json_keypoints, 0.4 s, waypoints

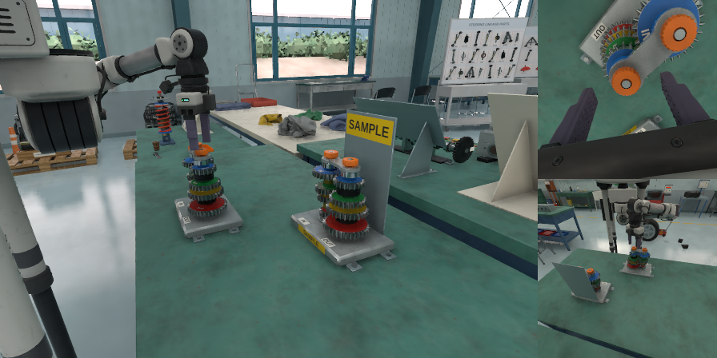R 517 72 223, 0 0 -100, 74 68 0, 69. Base. Camera 207 -622 389, 56 75 -35, 79 -61 -3
{"arm": {"points": [516.5, 72.5, 343.4, 483.9, 42.1, 223.4, 549.9, 102.5, 223.5]}, "base": [0.0, 0.0, 0.000]}

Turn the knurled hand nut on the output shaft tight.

{"arm": {"points": [515.9, 73.0, 415.7, 483.1, 42.4, 295.8, 549.1, 102.8, 295.7]}, "base": [0.1, 0.0, 0.000]}
